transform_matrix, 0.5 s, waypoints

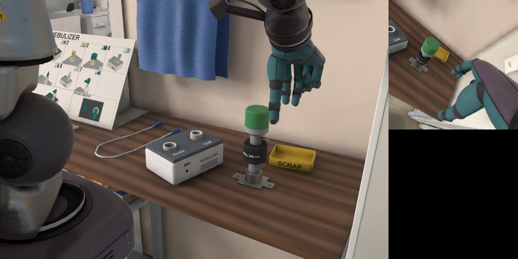R 408 -215 262, -1 0 -100, 100 4 -1, 83, tips 15 -1 125, 24 96 126, 7 97 126, -10 40 66, -21 39 59. Base. Camera -189 -396 489, 78 47 -41, 51 -86 -1
matrix: -0.038 0.999 -0.006 0.408 0.999 0.038 -0.003 -0.215 -0.003 -0.006 -1.000 0.262; gripper: 0.083; thumb: 0.015 -0.001 0.125; index: 0.024 0.096 0.126; middle: 0.007 0.097 0.126; ring: -0.010 0.040 0.066; little: -0.021 0.039 0.059
base: 0.000 0.000 0.000

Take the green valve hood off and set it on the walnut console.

matrix: -0.082 0.997 -0.002 0.565 0.997 0.082 0.000 -0.111 0.000 -0.002 -1.000 0.241; gripper: 0.087; thumb: 0.015 -0.004 0.124; index: 0.024 0.098 0.125; middle: 0.007 0.098 0.126; little: -0.021 0.039 0.060
